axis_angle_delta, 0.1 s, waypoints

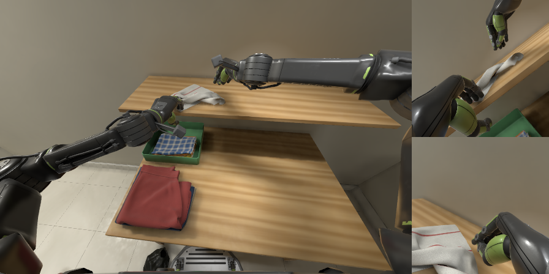R 645 -48 437, 44 35 -83, 88 1 47, 0, tips 14 50 117, 24 49 125, 4 48 124, -13 51 122, -28 53 109. L 537 106 356, 57 -15 -80, -78 19 -59, 44, tips 15 -18 124, 21 -76 125, 5 -76 125, -12 -77 121, -28 -79 110. Base. Head 0 46. Camera 105 0 678, 69 0 -72, 0 -100 0

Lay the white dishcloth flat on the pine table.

right position: 0.0 0.0 0.0; thumb: -0.3 -1.1 0.2; index: 0.2 0.4 0.1; middle: 0.0 0.2 0.1; ring: 0.0 0.0 0.0; little: 0.0 0.0 0.0
left position: -0.2 0.0 -0.4; rotation: -0.17 -0.98 0.00 3.0; gripper: 4.2; thumb: 0.0 0.0 0.0; index: 0.1 0.0 0.0; middle: 0.0 0.4 -0.1; ring: 0.0 0.0 0.0; little: 0.0 0.0 0.0
base: 0.0 0.0 0.0
